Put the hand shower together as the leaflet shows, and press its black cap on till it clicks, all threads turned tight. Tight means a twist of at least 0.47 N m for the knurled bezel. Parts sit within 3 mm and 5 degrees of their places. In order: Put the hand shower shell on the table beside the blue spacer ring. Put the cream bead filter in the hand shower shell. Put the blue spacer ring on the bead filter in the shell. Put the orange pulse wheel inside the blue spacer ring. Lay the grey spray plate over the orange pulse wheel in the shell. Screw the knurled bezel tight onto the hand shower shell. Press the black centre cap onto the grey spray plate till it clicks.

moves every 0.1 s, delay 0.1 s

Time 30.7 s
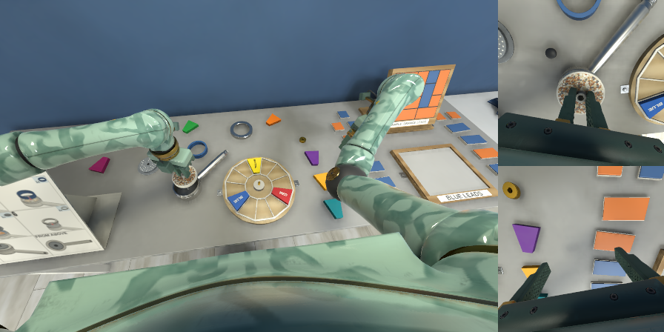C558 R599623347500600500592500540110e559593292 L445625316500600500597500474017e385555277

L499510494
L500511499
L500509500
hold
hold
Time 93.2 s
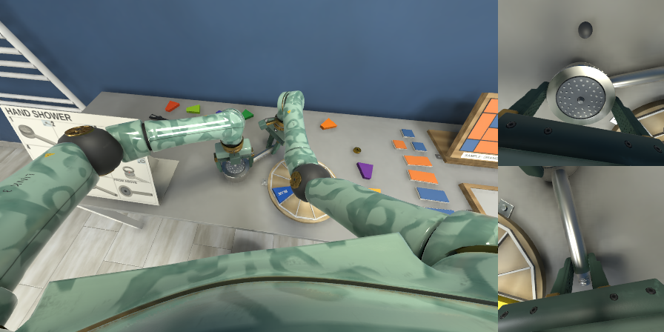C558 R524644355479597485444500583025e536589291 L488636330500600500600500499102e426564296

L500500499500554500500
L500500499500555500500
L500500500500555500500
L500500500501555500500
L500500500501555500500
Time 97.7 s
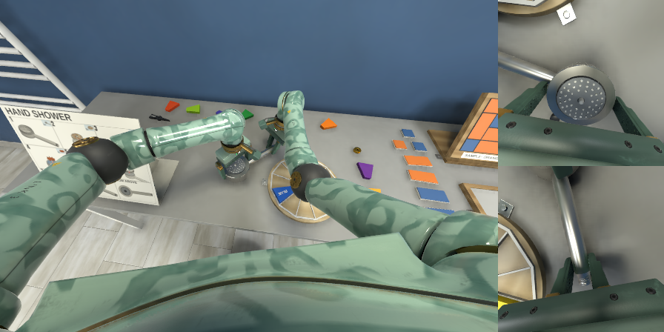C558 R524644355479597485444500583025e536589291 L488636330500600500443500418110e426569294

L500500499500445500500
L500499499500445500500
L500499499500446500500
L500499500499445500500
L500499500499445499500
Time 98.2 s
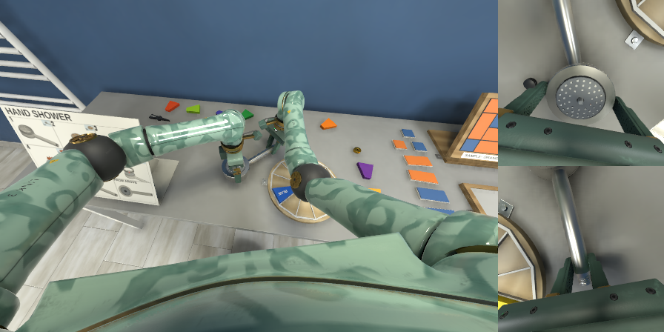C558 R524644355479597485444500583025e536589291 L488637330500600500528500404110e426567295

L500500499500445500500
L500500499500446500500
L501499499500445500500
L500499500500445500500
L500499500500446500500
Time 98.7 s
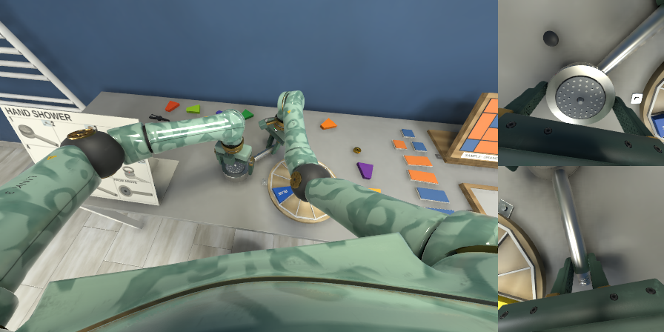C558 R524644355479597485444500583025e536589291 L488636330500600500598500481110e426565296

L500500499500446499500
L500499499500445499500
L500499499499445500500
L500499500499445500500
L500500500500451500500
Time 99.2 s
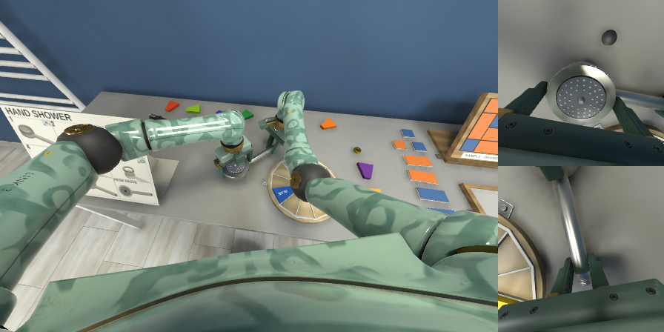C558 R524644355479597485444500583025e536589291 L488636330500600500577500564110e426563296

L500500499500461500500
L500499499500475500500
L500499500500489500500
hold
hold
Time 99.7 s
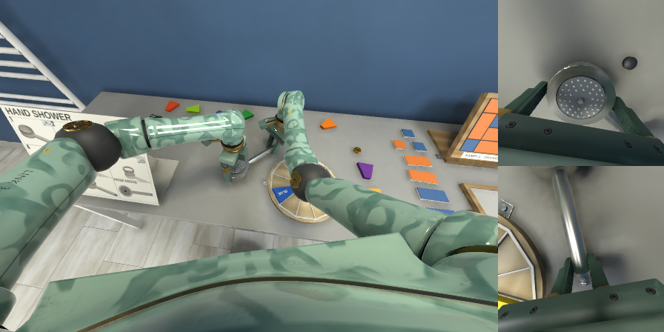C558 R524644355479597485444500583025e536589291 L488636330500600500537500593110e426562297

L500499499500500500487
hold
hold
hold
L500500499500512500500
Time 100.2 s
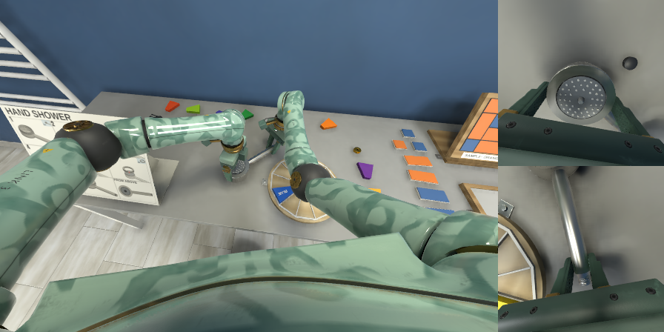C558 R524644355479597485444500583025e536589291 L488636330500600500537500593102e426562297

L500500499500533500494
L500500500500549500500
L500500500500555500500
L500500500501555500500
L500500499501554500500
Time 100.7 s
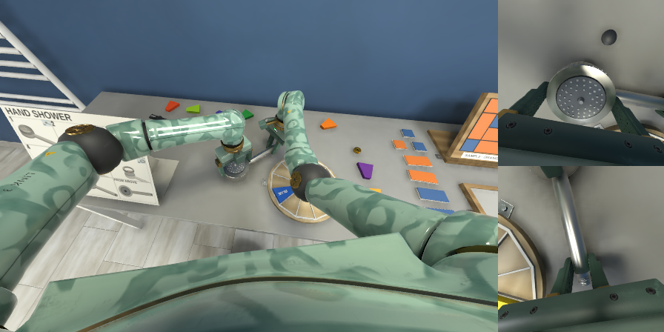C558 R524644355479597485444500583025e536589291 L488637330500600500592500538102e426564296

L500500500500555500500
L500500500500555500500
L500500499500555500500
L500500499500555500500
L501500499500555499500
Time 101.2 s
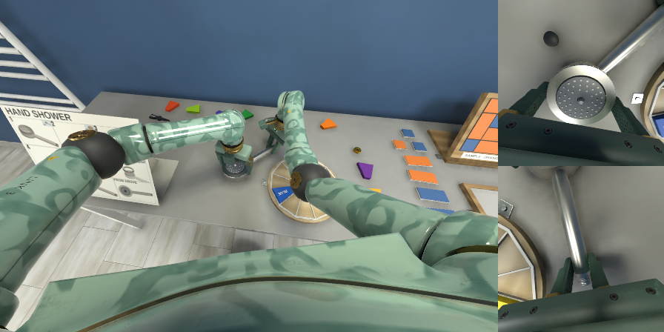C558 R524644355479597485444500583025e536589291 L487637330500600500583500444102e426566295

L501500499500555499500
L501500499500555499500
L501500499500555500500
L501500499500555500500
L501500499500555500500
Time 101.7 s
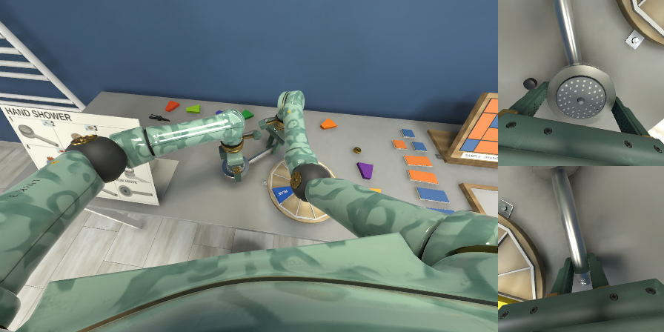C558 R524644355479597485444500583025e536589291 L488637330500600500508500400102e426568294

L501500499500554500500
L501500499500555499500
L501500499500555499500
L500500499501555500500
L500500499501555500500
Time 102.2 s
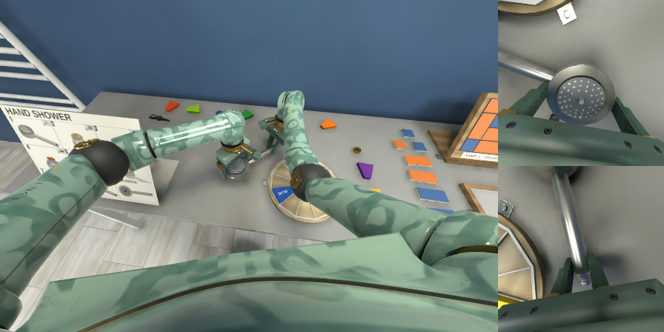C558 R524644355479597485443500583025e536589291 L488637330500600499422500437102e426570293

L500500499501555500500
L500500499500555499500
L500500499500555499500
L500500499500555499500e499500500
L500500499500555500500
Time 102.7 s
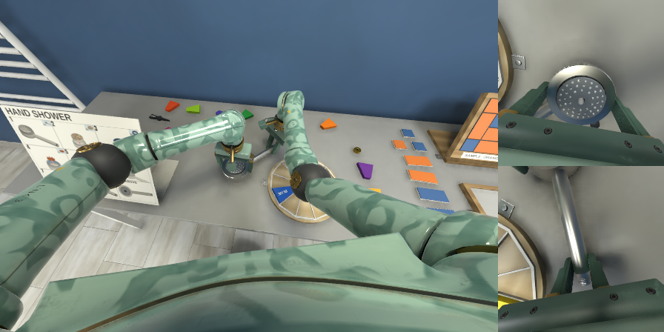C558 R524644355479597485444501583025e536589291 L488637330500600500405500531102e427572293

L500500499500555500500
L500500499500554499500
L500500499500549499500
L500500500500539500500
L500500500500525500500
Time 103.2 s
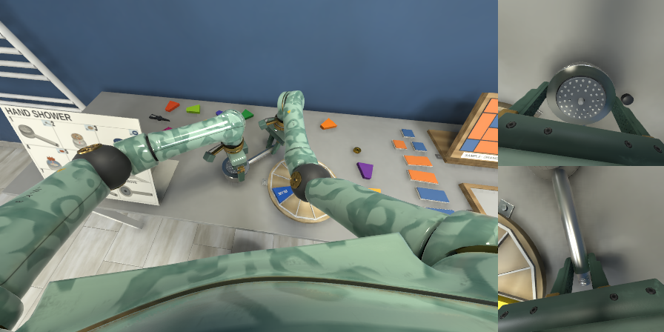C558 R524644355479597485444501583025e536589291 L488637330500600500468500595102e427572292

L499500500500511500500
hold
hold
hold
L500500499500500500510
hold
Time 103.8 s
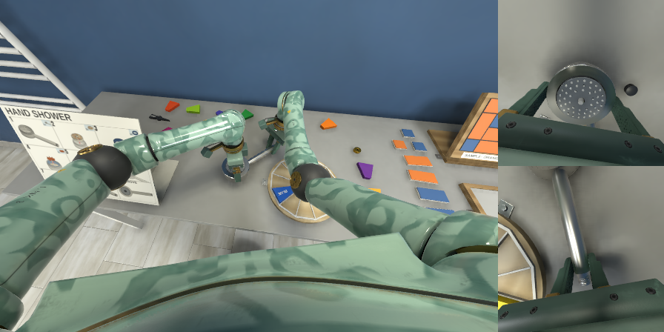C558 R524644355479597485444500583025e536589291 L488637330500600500483500599102e427573292

hold
L500499500
L500499500500488500500
L500499500500467500500
L500499499500451500500
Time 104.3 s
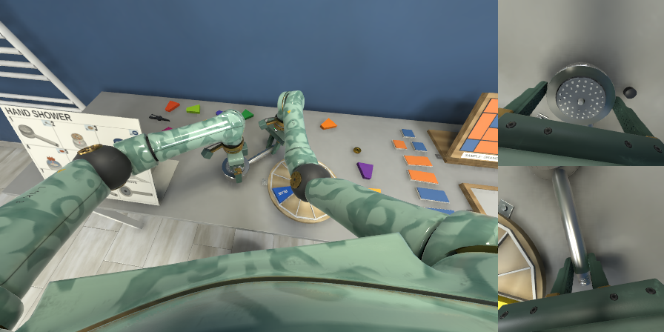C558 R524644355479597485444500583025e536589291 L488637330500600500463500593110e427572292

L500499499500446500500
L500499499500445500500
L500499500500445500500
L500500500500445500500
L501500500500446500500
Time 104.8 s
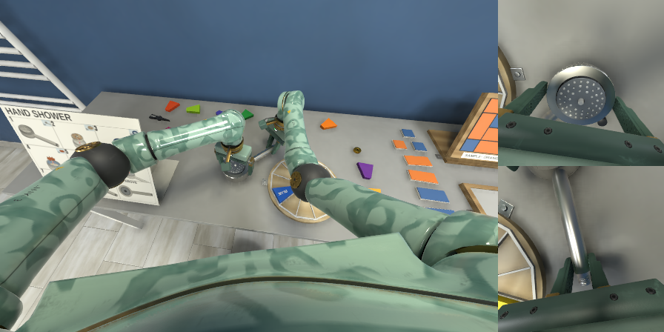C558 R524644355479597485444500583025e536589291 L488637330500600500405500530110e426571293

L501500499500445500500
L500499499500445499500
L500499499500445499500
L500499500499445500500
L500499499499445500500
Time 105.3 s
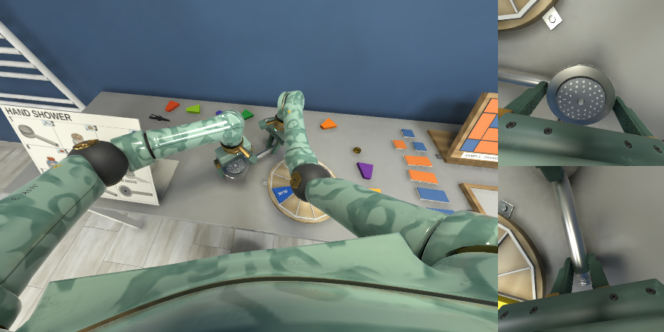C558 R524644355479597485444500583025e536589291 L488637330500600501422501437110e426570293

L500500499500445500500
L500500500500445500500
L500499500499445500500
L500499499499445500500
L500500499500445500500
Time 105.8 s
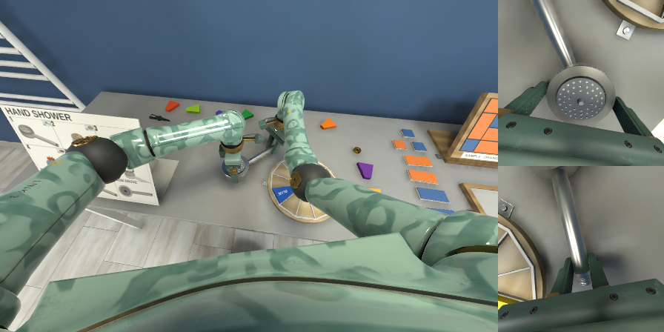C558 R524644355479597485444500583025e536589291 L488637330500600500520500402110e426568294

L500500499500445500500
L500499500500445500500
L500499500499445500500
L500499499499445500500
L500500499500445500500
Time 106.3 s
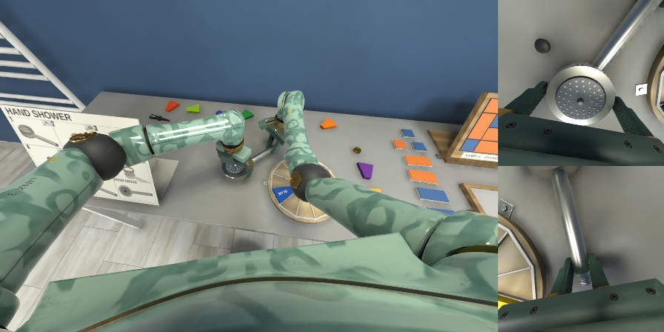C558 R524644355479597485444500583025e536589291 L488637330500600500589500454110e426567295

L500500500500445500500
L500499500500445500500
L500499499500445500500
L500499499500446500500
L500500499500445499500
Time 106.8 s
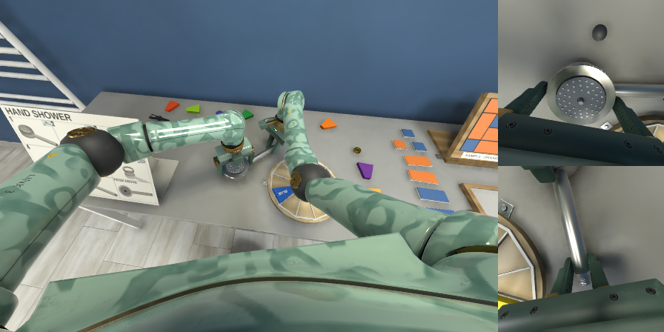C558 R524644355479597485444500583025e536589291 L488637330500600500582500557110e426564296

L500500500500451499500e500493503
L500499500500462500500
L500499500500475500500
hold
L500499499500497500500
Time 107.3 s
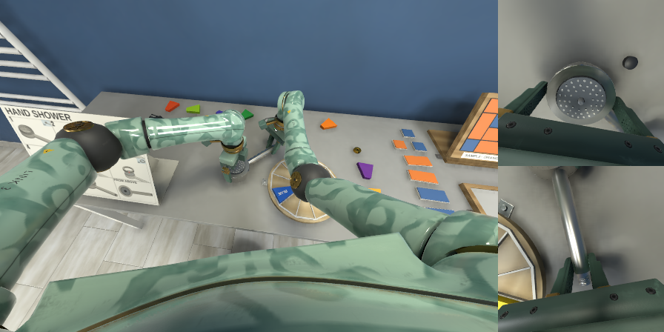C558 R524644355479597485444500583025e536589291 L488637330500600500536500593110e426562297

L500499499
L500499499500501500487
L500500500
hold
L500500499500500500500
L500500499500512500495
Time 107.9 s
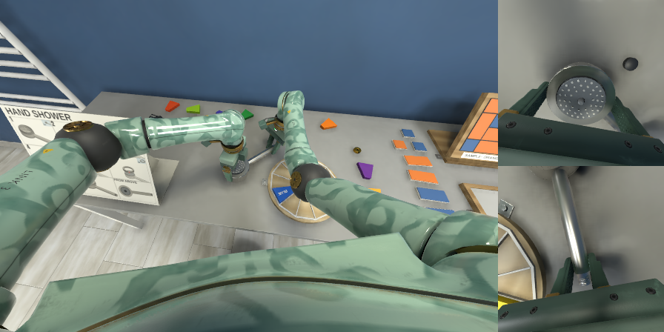C558 R524644355479597485444500583025e536589291 L488637330500600500536500593101e426562297

L500500499500533500500
L500500499500549500500
L500500500500554500500
L500500500501555500500
L500500500501555500500
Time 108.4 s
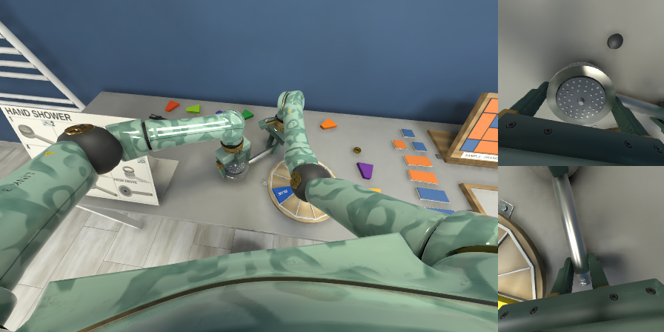C558 R524644355479597485444500583025e536589291 L488637330500600500588500548101e426564296

L500500499501555500500
L500500500501555500500
L500500499500555500500
L500500500500555500500
L501500500501551500500
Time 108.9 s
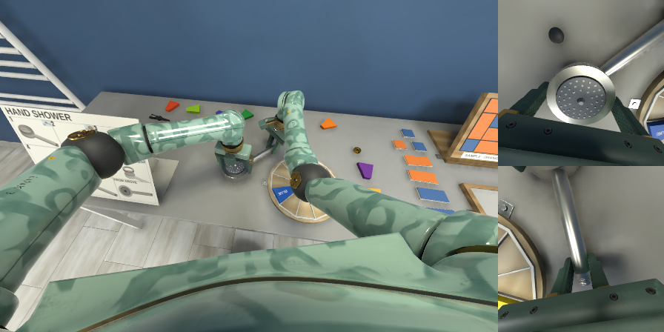C558 R524644355479597485444500583025e536589291 L488637330500600500593500462101e426566295

L501500499501544500500
L500500499500534500500
L500500499500526500500
L500500499501518500500
L501500499501512500500
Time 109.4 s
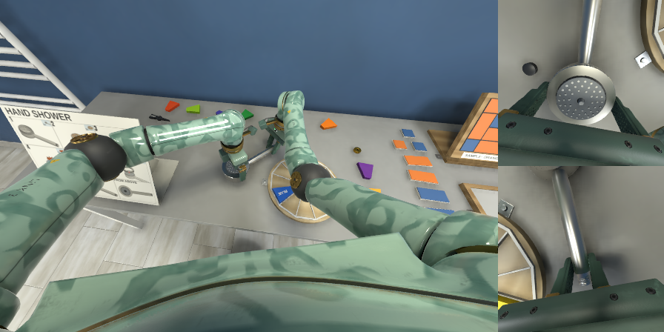C558 R524644355479597485444500583025e536589291 L488637330500600500545500411101e426567295

L501500499500508500500
hold
hold
hold
R499499500501499500535 L501500499501504500510
hold
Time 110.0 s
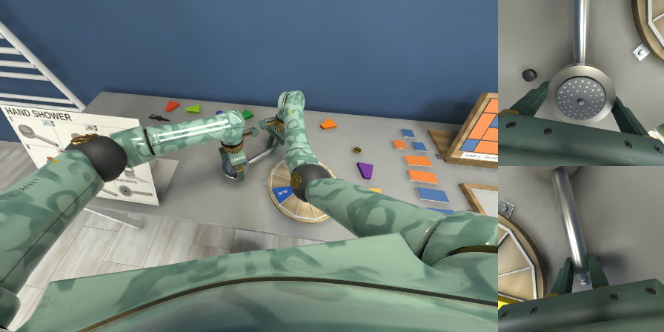C558 R524644355479597485444501583025e536589291 L487637330500600500537500407101e426568295

L500500499500503500500
hold
R500494500 L500493500
R500484500 L500482499
R501475500501500499500 L497473507500497500500
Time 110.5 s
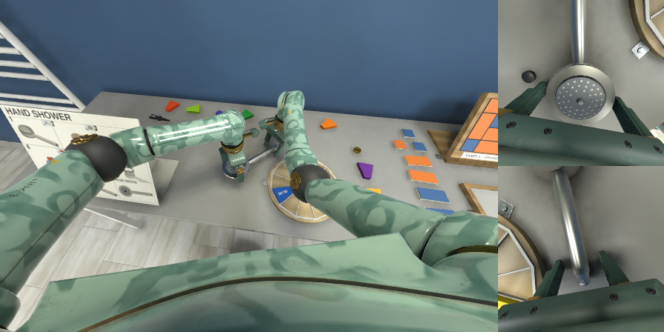C558 R524642355479597486443500582060e536589290 L488635330500600500534500406110e426566295

R502470500503500496500 L492471520500493500500
R503469501506500491500 L487479535500489500500
R503469502508500488500 L484492546500487500500
R502474501508500488500 L484509545501486500460
R502481501506500490500e503502499 L488524534501487500460
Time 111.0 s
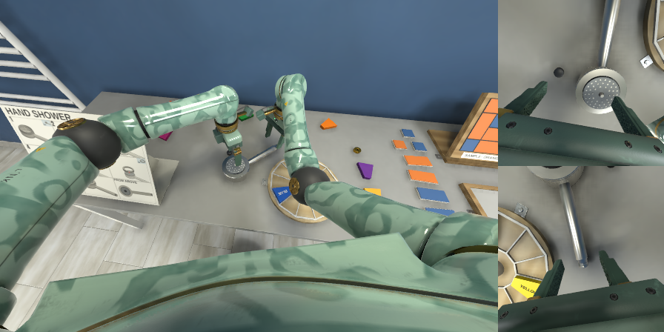C558 R525627356492600495444499583060e535591289 L482626346500600499549500413110e431561298

R502488500504500494500 L492529519501490500460
L497524508501493500467
L499515502
R500500500 L500506500501499500500
L500501500
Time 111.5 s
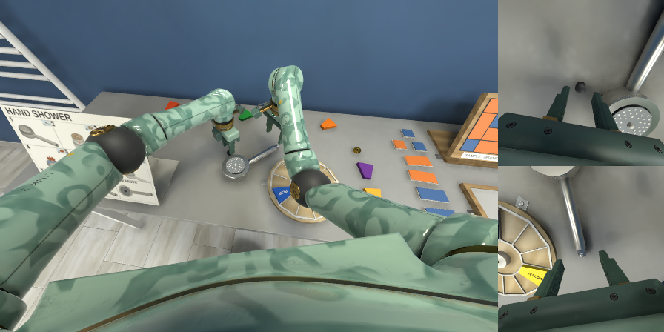C558 R525623356500600500444500583060e536591289 L479637353500600500560500420038e437565297

hold
hold
L500507499
L500514500
L500517500
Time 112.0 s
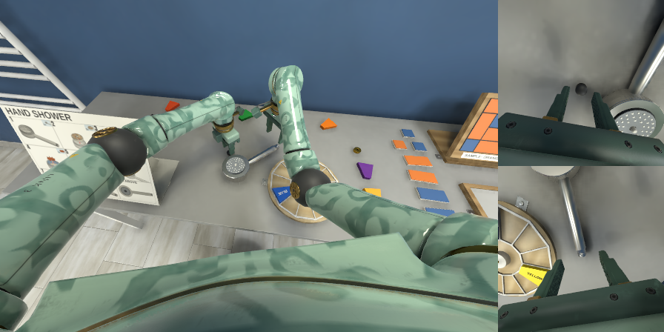C558 R525623356499600500444500583060e536591289 L479639353500600500560500420038e437565297

L501514499
L500509499
L500504500
hold
hold
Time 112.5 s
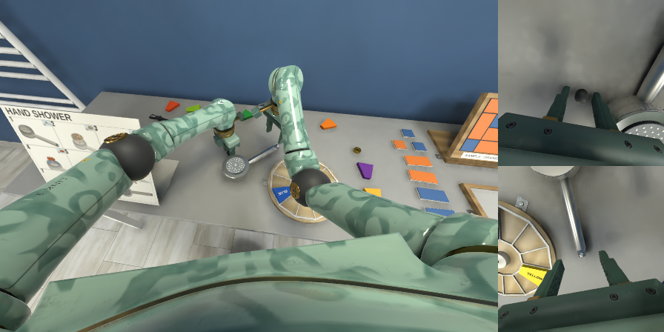C558 R525623356499600500444500583060e536591289 L479645353500600500560500420038e441568296

L501499499500500500476
hold
L500500500
hold
hold
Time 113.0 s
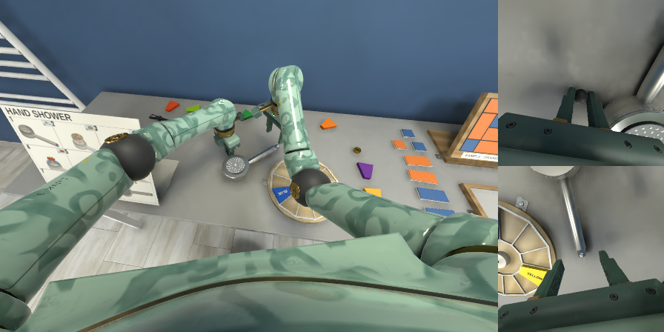C558 R525623356499600500444500583060e536591289 L480645353500600500560500420021e441568296

hold
L500489499500500500490
L500476498500499500500
L501463496500495500500
L503458491499491500500e478479506
L509466475499488500500e475482504
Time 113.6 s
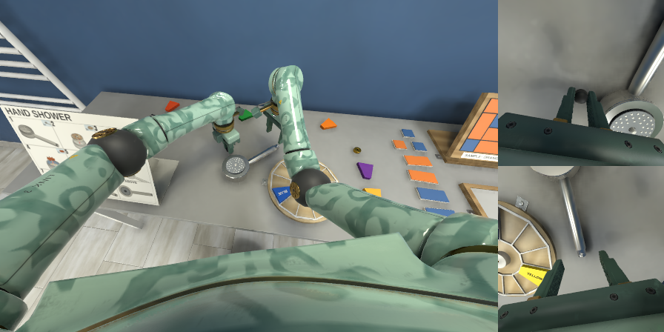C558 R525623356499600500444500583060e536591289 L480634352500600501564501423021e433563298

L514480459499486500500
L516492453499486500500
L514498458499488500500
L511503470499492500500
L507505482499495500500
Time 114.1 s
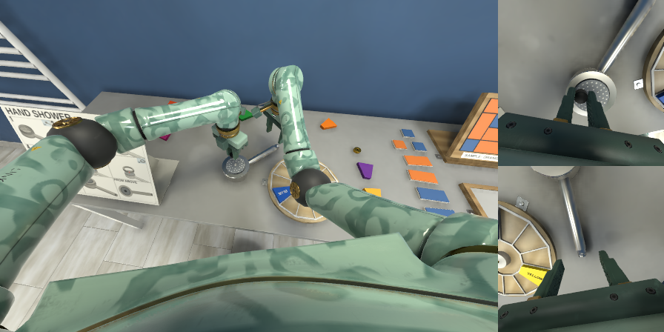C558 R525623356499600500444500583060e536591289 L487626334500600501579501439021e424560297

L503504491499497500500
hold
hold
hold
L501501500
L501503501
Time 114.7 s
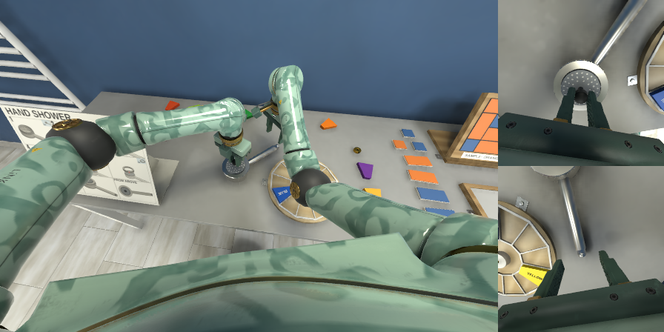C558 R525623356499600500444500583060e536591289 L488628330500600500581500442021e424561297

L501506501
L500508500
L500507500
L500505500
hold
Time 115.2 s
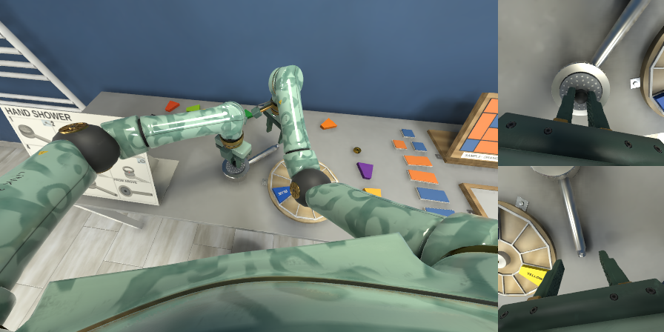C558 R525623356499600500444500583060e536591289 L488631331500600500581500442021e425563296

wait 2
L500503499
L500506499
L500508499
L500511499
L500514499
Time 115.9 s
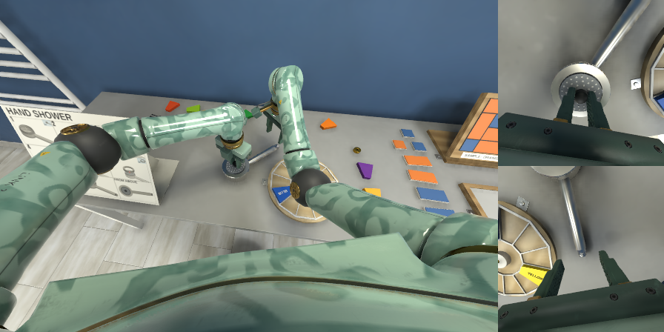C558 R525623356499600500444500583060e536591289 L488632331500600501581500442021e426563297

L500514500
L500515500
L500514500
L500509499
L500503499
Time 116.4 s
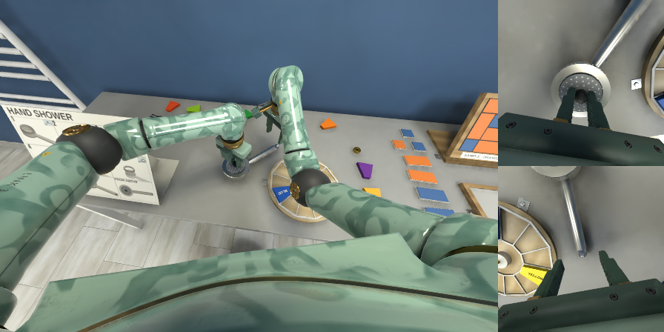C558 R525623356499600500444500583060e536591289 L488632332500600501581500442021e426563297

L500498499
L500494499
L500493499
hold
hold
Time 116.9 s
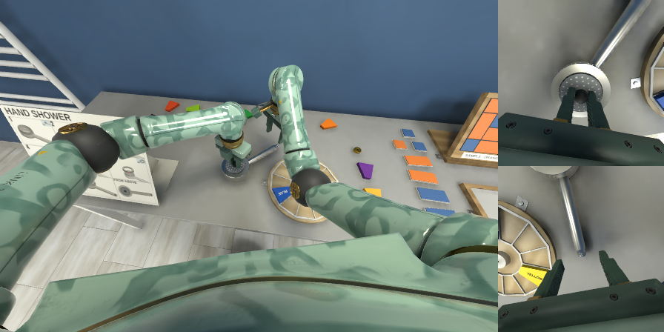C558 R525623356499600500444500583060e536591289 L488631330500600500581500442021e425562297

hold
L501501500
L501504500500500499519
hold
hold
hold
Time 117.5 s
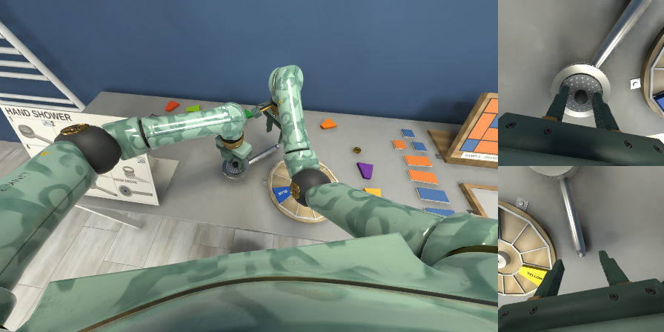C558 R525623356499600500444500583060e536591289 L488632331500600500581500442040e425563296

hold
L500492499
L500482499
L500469500
L499461500
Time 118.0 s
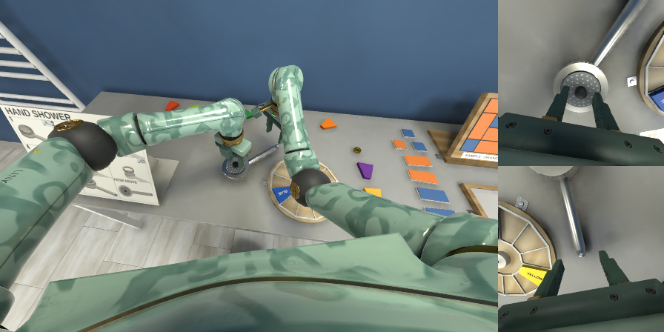C558 R525623356499600500444500583060e536591289 L488627331501600500581499442040e425561297

L499461499500500501500
L500467499
L500477499
L500485500
L500493500
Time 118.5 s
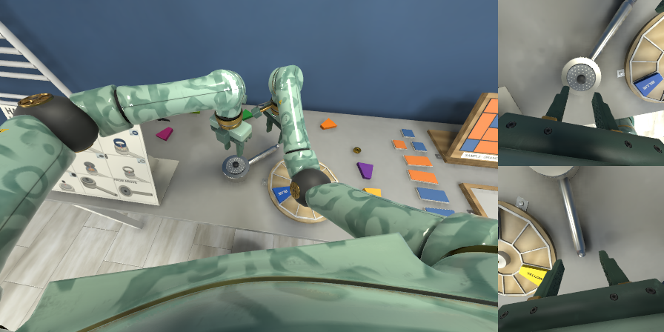C558 R525623356499600500444500583060e536591289 L488610331500600500581500442040e422549299

hold
hold
hold
hold
hold
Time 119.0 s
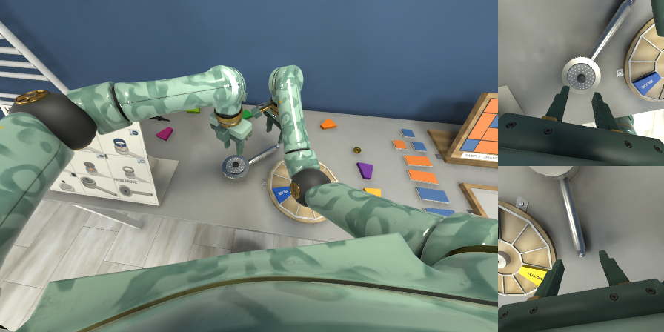C558 R525623356499600500444500583060e536591289 L488609331500600500581500442040e423549300

hold
hold
hold
hold
hold
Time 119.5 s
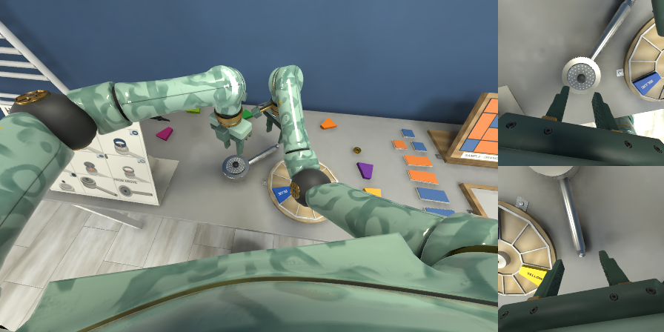C558 R525623356499600500444500583060e536591289 L488609331500600500581500442040e423549300

done
